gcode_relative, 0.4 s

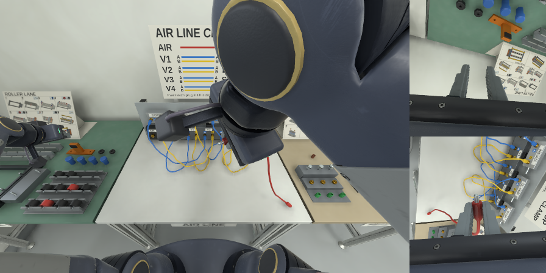R 257 -52 434, 52 -2 -85, 79 38 48, 14. L 451 552 269, 69 28 -67, -38 92 0, 25. Base. Camera 54 0 626, 74 -1 -67, -1 -100 0

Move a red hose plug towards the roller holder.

T1 G91 G1 X3.6 Y72.0 Z-61.7 A1.6 B7.4 C-3.5 S0.0
T2 G91 G1 X0.0 Y0.2 Z-0.1
